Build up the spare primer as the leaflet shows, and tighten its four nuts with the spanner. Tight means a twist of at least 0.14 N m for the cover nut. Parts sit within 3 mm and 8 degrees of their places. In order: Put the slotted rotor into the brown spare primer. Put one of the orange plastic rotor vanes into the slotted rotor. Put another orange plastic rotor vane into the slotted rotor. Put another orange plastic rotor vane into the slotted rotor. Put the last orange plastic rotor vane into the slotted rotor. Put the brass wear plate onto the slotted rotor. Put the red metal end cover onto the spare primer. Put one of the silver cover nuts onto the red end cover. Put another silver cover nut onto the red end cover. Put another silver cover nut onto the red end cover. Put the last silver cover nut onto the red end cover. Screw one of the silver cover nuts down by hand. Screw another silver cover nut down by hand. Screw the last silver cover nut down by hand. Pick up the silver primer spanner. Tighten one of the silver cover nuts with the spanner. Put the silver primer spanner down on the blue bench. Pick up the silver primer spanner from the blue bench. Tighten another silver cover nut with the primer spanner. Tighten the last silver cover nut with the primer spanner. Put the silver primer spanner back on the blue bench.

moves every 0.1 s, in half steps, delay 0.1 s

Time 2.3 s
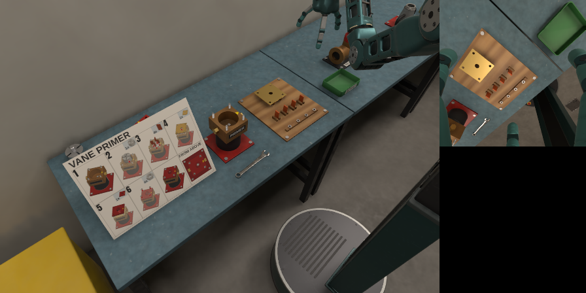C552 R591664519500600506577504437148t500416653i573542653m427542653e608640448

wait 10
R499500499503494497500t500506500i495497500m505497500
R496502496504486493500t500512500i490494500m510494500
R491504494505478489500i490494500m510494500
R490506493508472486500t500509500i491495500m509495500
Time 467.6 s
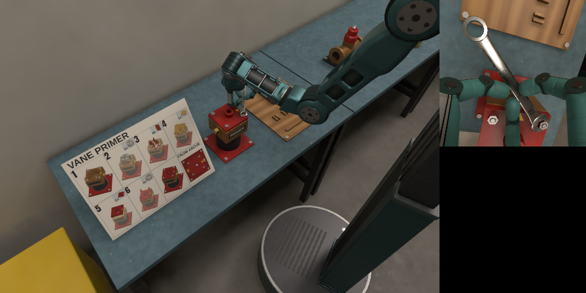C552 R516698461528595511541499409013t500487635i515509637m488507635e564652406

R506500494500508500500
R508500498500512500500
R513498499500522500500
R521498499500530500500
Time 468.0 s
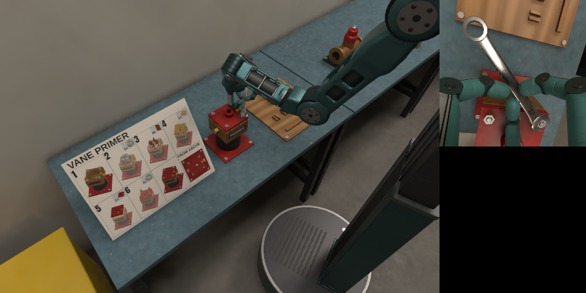C552 R518698460529595509535499406013t500487635i515509637m488507635e564652406

R521500499500532500500
R521500496500532500500
R520498495501532502500
R520498495503532505500
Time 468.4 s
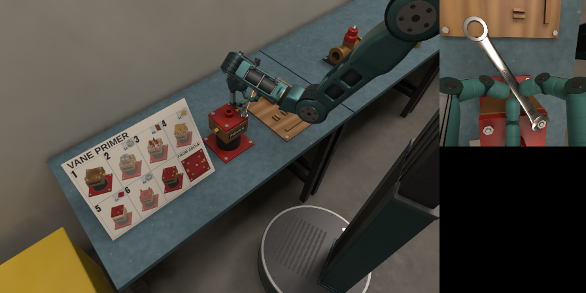C552 R522698459529596502511499401013t500487635i515509637m488507635e564652407

R521498492504532507500
R520498490505532509500
R520500490505532509500
R517500490506530506500
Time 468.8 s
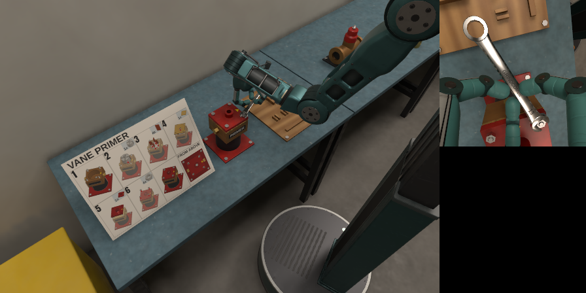C552 R526698458524597499487502401014t500487635i515509637m488507635e566653406

R510498494504518502500
hold
R502500499
hold
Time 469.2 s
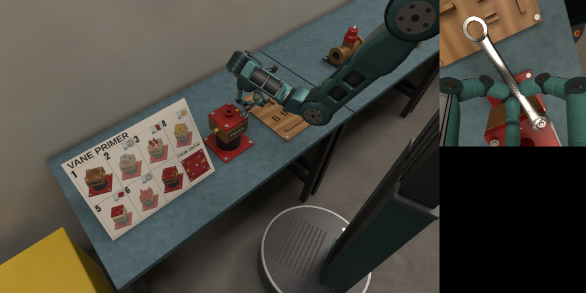C552 R528698456522598498476504403014t500487635i515509637m488507635e567653406

R502500499500502500500
R509500495500514500500
R514498489501526502500
R515498486502532503500
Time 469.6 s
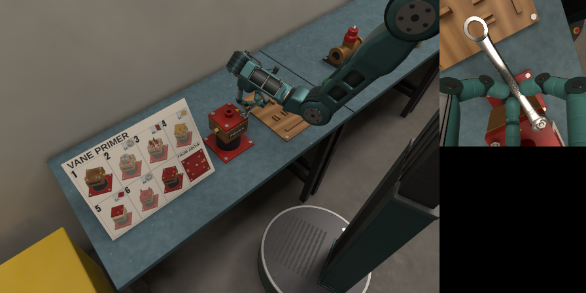C552 R530698455521598497466504406014t500487635i515509637m488507635e567653406

R516500483504534502500
R516500483503534501500
R513500483503530501500
R508500490500518500500
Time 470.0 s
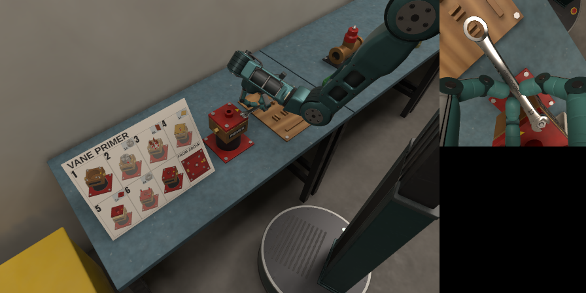C552 R533698451518598494443506418014t500487635i515509637m488507635e567653405

hold
hold
R499500503493496497500
R499500506487492494500
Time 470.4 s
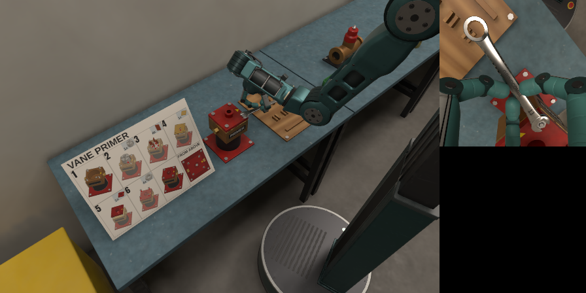C552 R533698451519598491443504418014t500487635i515509637m488507635e566653406

R499498506490494495500
hold
R504500502
R507500503
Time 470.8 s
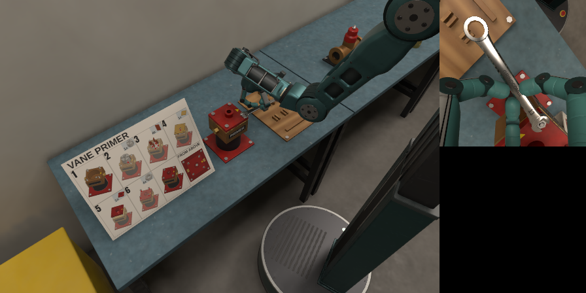C552 R533698452522597487445502417014t500487635i515509637m488507635e565652408

R509498506
R510498508
R511500510
R511500510
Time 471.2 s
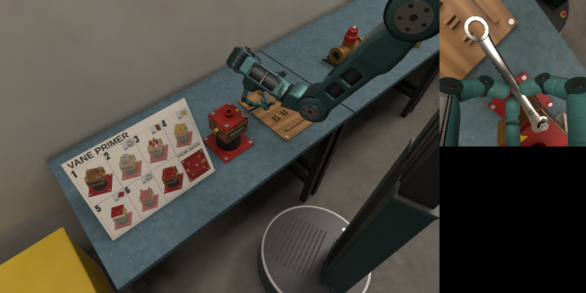C552 R534698453522597487445502417014t500487635i515509637m488507635e565652408

R511498510
R508498509500498500500
R498498513500486500500
R487498517500474500500
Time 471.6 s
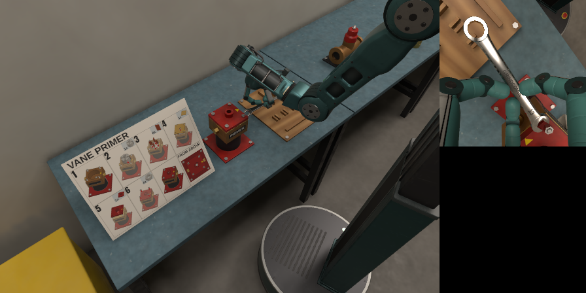C552 R536698456522597488448502415013t500487635i515509637m488507635e566652409

R481498519500468500500
R478500518500466500500
R480500517500466500500
R479498515501466502500
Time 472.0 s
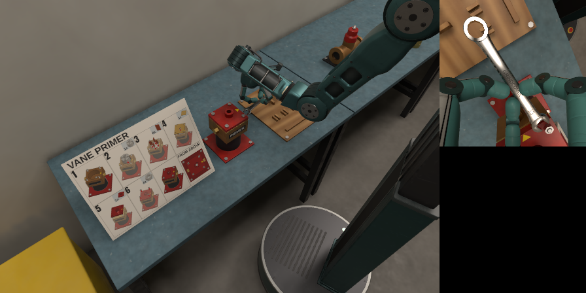C552 R532698460525597494471501404013t500487635i515509637m488507635e565652409

R478498514501466502500
R477500512500468500500
R477500512500468500500
R476500510500468500500
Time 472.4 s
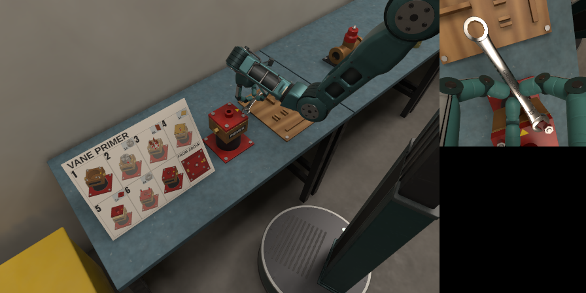C552 R527698463526597500495501400013t500487635i515509637m488507635e565652408

R475500508501468502500
R474500507501466502500
R474498504500466500500
R475498501500470500500
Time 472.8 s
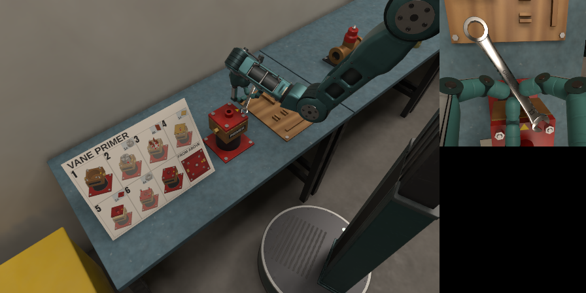C552 R521698465525597507520501402013t500487635i515509637m488507635e565652408

R484498500498482501500
hold
R500500500501500502500
hold
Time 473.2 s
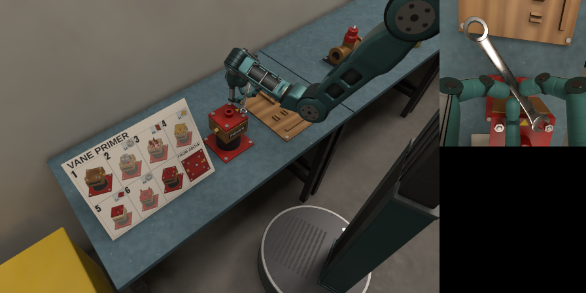C552 R519698465524597508528501404013t500487635i515509637m488507635e565652407

hold
R502500499496502490500
R502502496493504481500
R501502494495502484500
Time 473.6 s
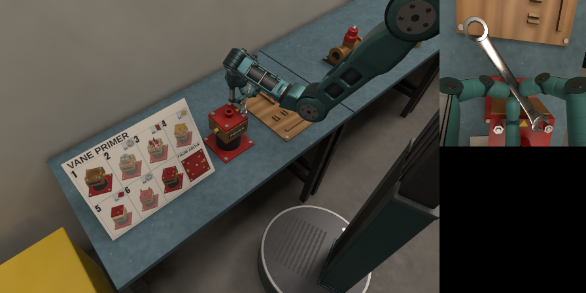C552 R519698464530595506527497404013t500487635i515509637m488507635e562651409

R501502494
hold
hold
hold
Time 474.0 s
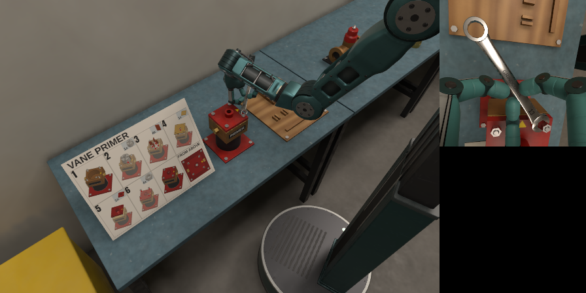C552 R520698464533594505527496404013t500487635i515509637m488507635e561650409

R497500499
R494500499
R494500499500496500500
R496500498500494500500
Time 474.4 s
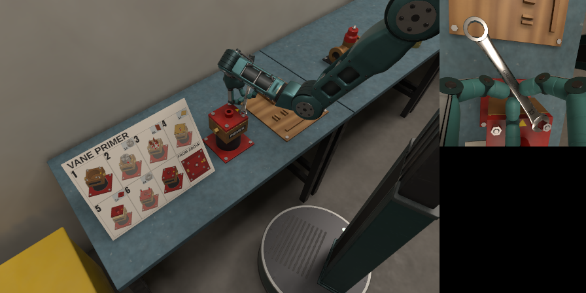C552 R519698463533594506528496404013t500487635i515509637m488507635e561650409

R496500498500492500500
R493498497500490500500
R491498496500486500500
R491500496500486500500
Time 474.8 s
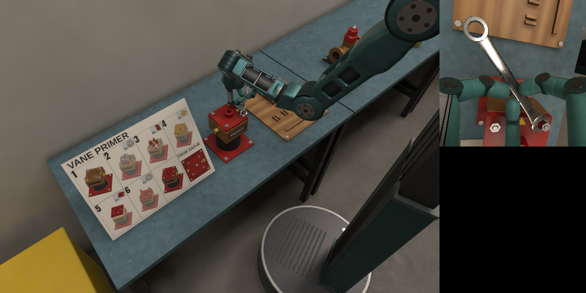C552 R517698463532594508535496406013t500487635i515509637m488507635e561651408

R495500496500488500500
R498500497
hold
hold
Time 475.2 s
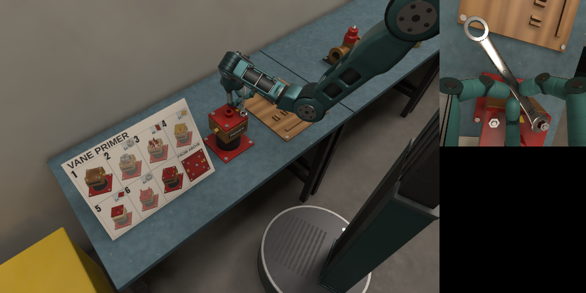C552 R517698462532594510540496408013t500487635i515509637m488507634e562651407

hold
R498500497499496498500
R495500491500492496500
R498500489
R502500492500500500500
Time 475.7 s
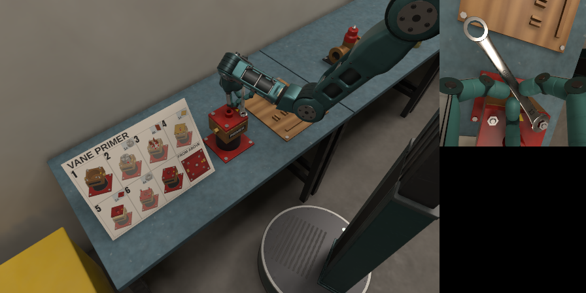C552 R516698461533594511543495410013t500487635i515509637m488507634e562651407

R507500496500508500500
R511500498500514500500
R514500501500522500500
R519500500500530500500
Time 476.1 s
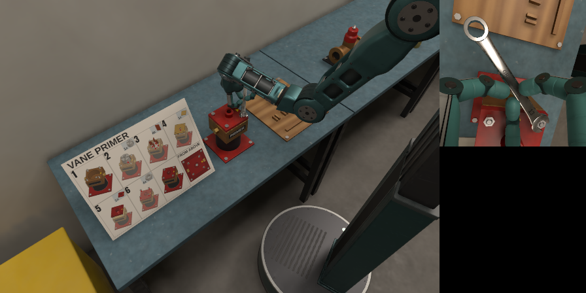C552 R518699460534594507534495406013t500487635i515509637m488507634e562651407

R521498496500534500500
R521498496500534500500
R520500495500532500500
R520500495499532498500
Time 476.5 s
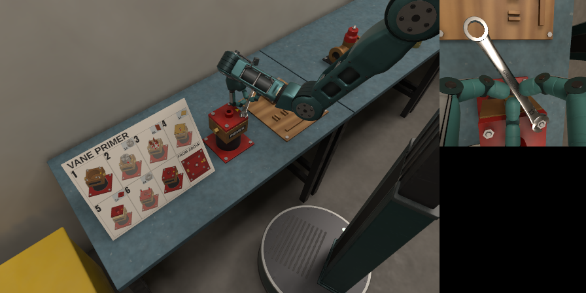C552 R523699459534594499509496401013t500487635i515509637m488507634e561650409

R521500492499534498500
R520498490500534500500
R520498490500532500500
R519500489500532500500
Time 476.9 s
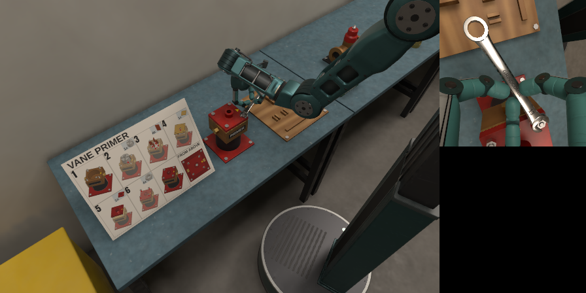C552 R527698457533594489481495402013t500487634i515509637m488507634e560650410

R519500489503534501500
R518498487504532502500
R517498485505532504500
R516500483506532506500
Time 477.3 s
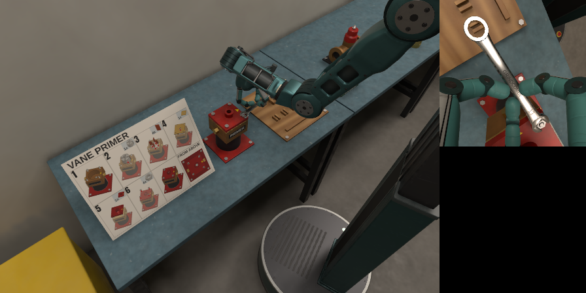C552 R530698454528595485460497408013t500487634i515509637m488507634e562650410

R514500484507532503500
R511498484507530503500
R507498489504518502500
hold
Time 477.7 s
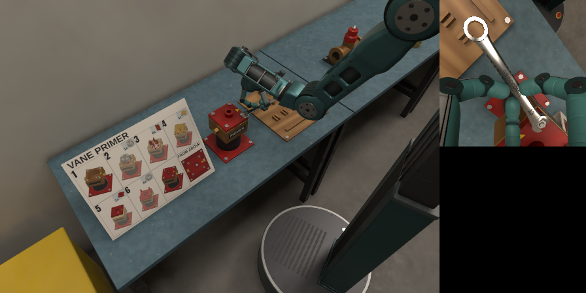C552 R533698451522596484443500418013t500487635i515509637m488507635e564651409

hold
hold
R499500503492496495500
R499500506487492494500
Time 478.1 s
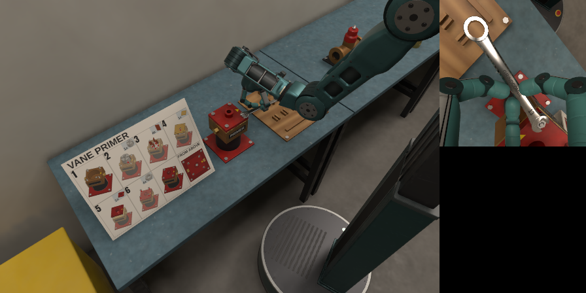C552 R533698451523596482443498418013t500487635i515509637m488507635e563651410

R499500506491494496500
hold
R504500502
R505498504
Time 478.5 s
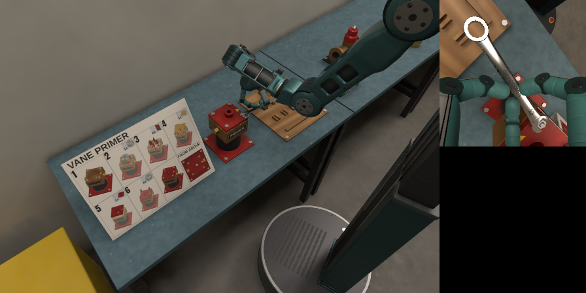C552 R533699452525594479445496416013t500487635i515509637m488507635e562650411

R509498506
R510498508
R511500510
R511500510
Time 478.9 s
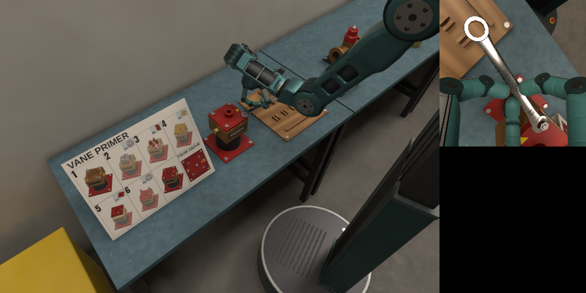C552 R534698454525594479445496416013t500487635i515509637m488507634e563650412

R510500508
R505498509500496500500
R497498514500486500500
R487498517500474500500
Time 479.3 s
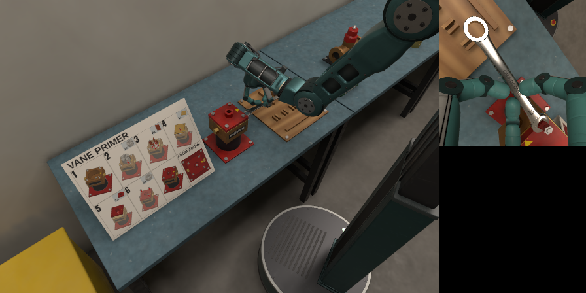C552 R536698456526594480449496414013t500487635i515509637m488507634e563650412

R481498519500468500500
R480500517500466500500
R479500515500466500500
R479498515501468502500
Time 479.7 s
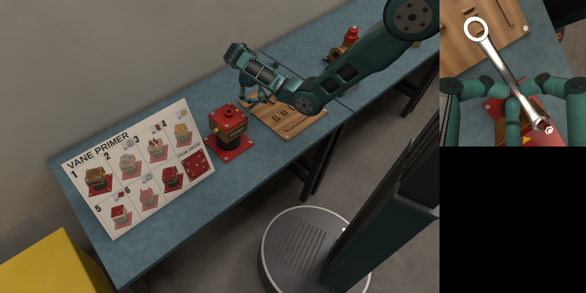C552 R531698460531594487472496404013t500487635i515509637m488507634e562650412

R476498515501468502500
R477500512500466500500
R476500510500466500500
R476500510501468502500
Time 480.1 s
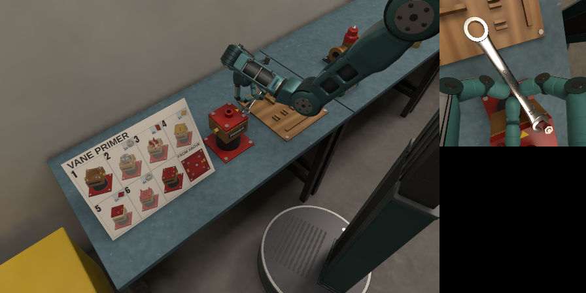C552 R526698463533594495496496400013t500487635i515509637m488507634e561650411

R475500508501468502500
R475498506500468500500
R473498502500468500500
R473498502501470502500
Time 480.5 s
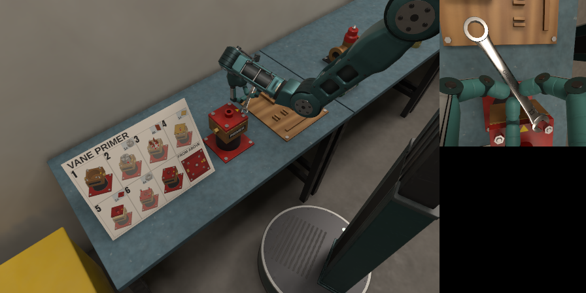C552 R521698465533594503520496402013t500487635i515509637m488507634e560650410

R484500500501480502500
hold
hold
hold
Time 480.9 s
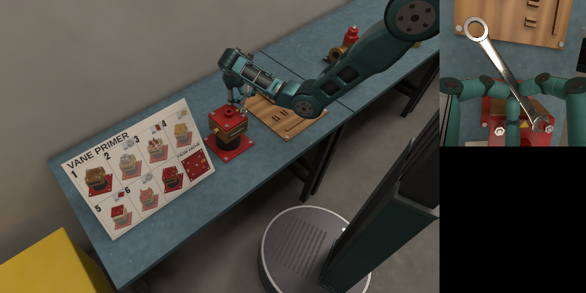C552 R519698465532594506529496404013t500487635i515509637m488507634e561650410

R503500498499504494500
R504500495498506489500
R503500493499504491500
R501500494
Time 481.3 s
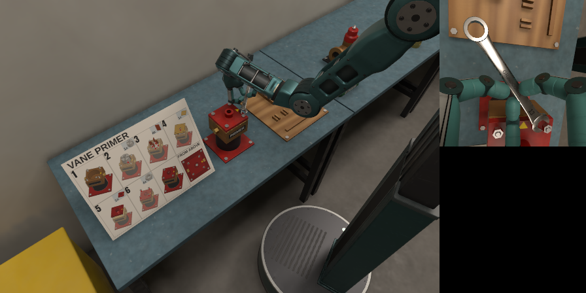C552 R519698464537593505526494404013t500487635i515509637m488507634e559649410

hold
R501498497
hold
R499500498
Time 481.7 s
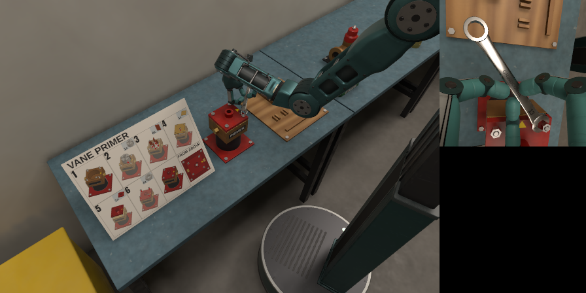C552 R520698464538592505526494404013t500487635i515509637m488507634e559649410

R496500498500498500500
R494500499500496500500
R494500499500494500500
R494500499500494500500
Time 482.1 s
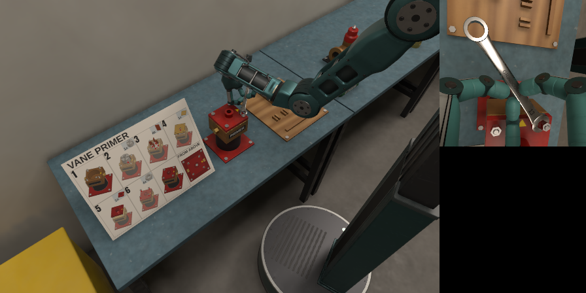C552 R519698463538592506529494404013t500487635i515509637m488507634e559649410

R493498497500490500500
R491498496500486500500
R492500495500486500500
R495500496500488500500
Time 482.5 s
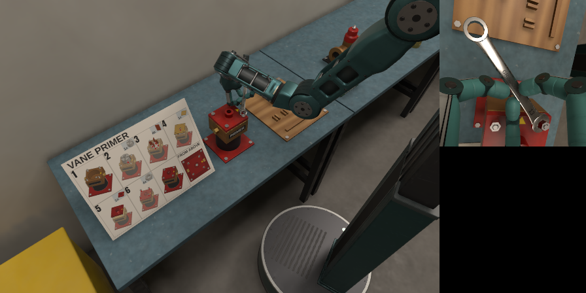C552 R517698463537592509537494407013t500487635i515509637m488507634e559650408

R496500498
R497500499500498500500
R500500500
hold
hold
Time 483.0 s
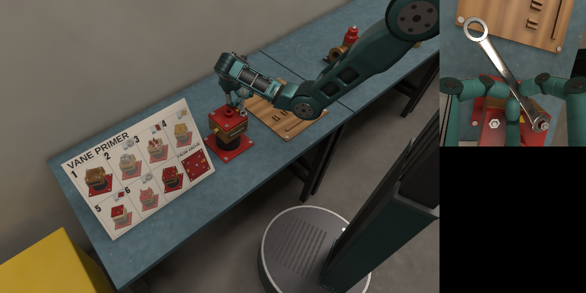C552 R516698462537592510540494408013t500487634i515509637m488507634e559650408

R498500497500496500500
R498500492500492500500
R499500491
R503500493500500500500
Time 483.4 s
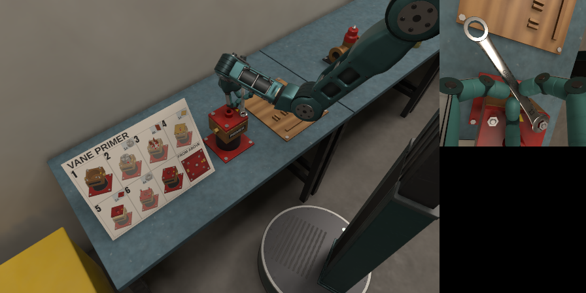C552 R516698461536592511543494410013t500487634i515509637m488507634e560650407

R507498496500508500500
R510498496500514500500
R513500499500522500500
R518500498500528500500
